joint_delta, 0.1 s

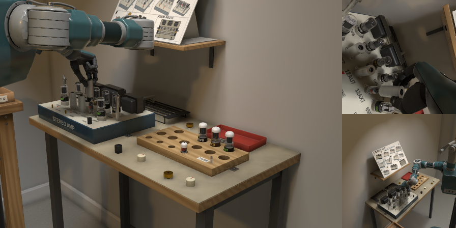R joints 82 16 -93 113 45 -114 85, 475 6 981, -3 -40 -91, 100 -6 0, 19, tips 15 28 124, 24 62 125, 6 61 125, -10 40 59, -20 37 56. Torso joints 728. Base. Camera -825 -877 1361, 87 38 -31, 40 -92 1

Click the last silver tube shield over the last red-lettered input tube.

R507500487493511518506485t503530489i497486495m499485493r500500500l501501500 B500500500
